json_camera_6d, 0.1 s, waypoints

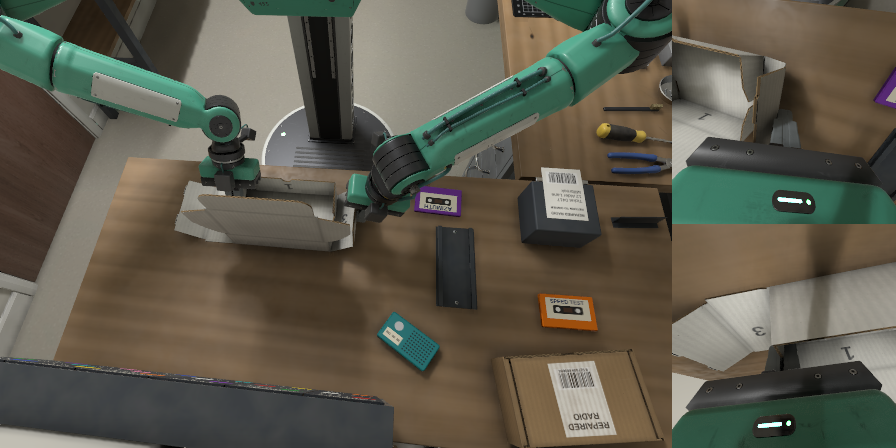R -215 -27 810, -1 81 59, 99 7 -9, 2. L 54 -17 762, -23 36 91, 97 18 17, 0. Base. Camera 752, -5 -39 -92
{"right": {"position": [-0.215, -0.027, 0.810], "rotation": [0.115, -0.585, 0.803, 0.993, 0.073, -0.089], "gripper": 0.002}, "left": {"position": [0.054, -0.017, 0.762], "rotation": [0.100, -0.917, 0.387, 0.968, 0.179, 0.174], "gripper": 0.000}, "base": [0.000, 0.000, 0.000]}

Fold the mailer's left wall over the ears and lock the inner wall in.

{"right": {"position": [-0.215, -0.027, 0.811], "rotation": [0.116, -0.592, 0.797, 0.993, 0.078, -0.087], "gripper": 0.000}, "left": {"position": [0.028, -0.025, 0.756], "rotation": [0.100, -0.916, 0.389, 0.889, 0.257, 0.378], "gripper": 0.000}, "base": [0.000, 0.000, 0.000]}
